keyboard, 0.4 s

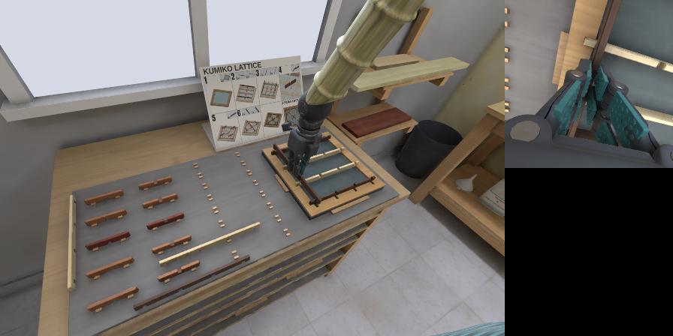R 187 545 534, 0 100 -1, 90 0 44, 7. Base. Camera 621, 6 72 69, 100 -8 0

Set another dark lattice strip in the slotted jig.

> f9 x7
